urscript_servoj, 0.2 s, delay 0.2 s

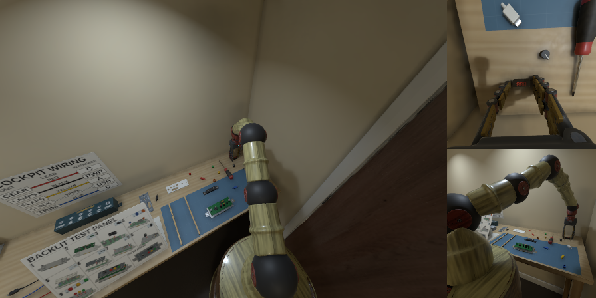R joints 21 71 -16 75 0 51 -26, 746 -280 870, 0 0 -100, -7 100 0, 55. Torso joints 278. Base. Camera 51 154 1772, 64 -30 -71, -43 -90 0
servoj([0.3747, 1.2346, -0.2845, 1.3012, 0.0028, 0.8878, -0.4478])
rq_move(149)
set_torso([0.278])
set_base([0.000, 0.000, 0.0000])

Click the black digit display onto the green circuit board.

servoj([0.3743, 1.2258, -0.2835, 1.3038, 0.0034, 0.8954, -0.4475])
rq_move(168)
set_base([0.000, 0.000, 0.0004])
